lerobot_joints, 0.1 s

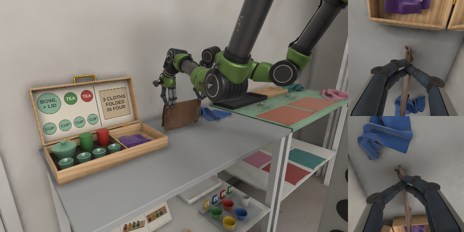R joints -13 18 88 -10 -68 -165, 633 -111 1001, -1 -1 -100, -100 2 1, 0, tips 0 -8 144, 12 3 146, -12 4 146. L joints -14 18 88 -10 -67 -165, 633 106 999, 0 0 -100, 100 2 0, 0, tips 0 8 145, 12 -5 147, -12 -3 147. Torso joints 768. Base. Camera -192 709 1290, 75 -58 -32, -61 -79 -1
{"right_j1.pos": -13.2, "right_j2.pos": 18.3, "right_j3.pos": 88.0, "right_j4.pos": -10.0, "right_j5.pos": -67.7, "right_j6.pos": -165.5, "right_grip.pos": 0, "right_thumb_x.pos": 0.0, "right_thumb_y.pos": -8.4, "right_thumb_z.pos": 144.3, "right_index_x.pos": 11.5, "right_index_y.pos": 2.6, "right_index_z.pos": 145.7, "right_middle_x.pos": -11.5, "right_middle_y.pos": 3.6, "right_middle_z.pos": 146.2, "left_j1.pos": -13.6, "left_j2.pos": 18.2, "left_j3.pos": 87.8, "left_j4.pos": -10.0, "left_j5.pos": -67.1, "left_j6.pos": -164.8, "left_grip.pos": 0, "left_thumb_x.pos": 0.0, "left_thumb_y.pos": 8.3, "left_thumb_z.pos": 145.2, "left_index_x.pos": 11.5, "left_index_y.pos": -4.7, "left_index_z.pos": 146.5, "left_middle_x.pos": -11.5, "left_middle_y.pos": -2.5, "left_middle_z.pos": 146.8, "t1.pos": 767.8, "forward.pos": 0.0, "left.pos": 0.0, "turn_left.pos": 0.0}

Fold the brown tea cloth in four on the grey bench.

{"right_j1.pos": -13.4, "right_j2.pos": 16.4, "right_j3.pos": 87.8, "right_j4.pos": -10.4, "right_j5.pos": -65.3, "right_j6.pos": -164.8, "right_grip.pos": 0, "right_thumb_x.pos": 0.0, "right_thumb_y.pos": 12.5, "right_thumb_z.pos": 133.0, "right_index_x.pos": 11.5, "right_index_y.pos": -12.2, "right_index_z.pos": 137.9, "right_middle_x.pos": -11.5, "right_middle_y.pos": -13.2, "right_middle_z.pos": 137.3, "left_j1.pos": -13.9, "left_j2.pos": 16.3, "left_j3.pos": 87.7, "left_j4.pos": -10.5, "left_j5.pos": -64.9, "left_j6.pos": -164.1, "left_grip.pos": 0, "left_thumb_x.pos": 0.0, "left_thumb_y.pos": -15.6, "left_thumb_z.pos": 131.9, "left_index_x.pos": 11.5, "left_index_y.pos": 13.2, "left_index_z.pos": 136.8, "left_middle_x.pos": -11.5, "left_middle_y.pos": 17.0, "left_middle_z.pos": 136.1, "t1.pos": 767.8, "forward.pos": 0.1, "left.pos": -0.2, "turn_left.pos": 0.0}
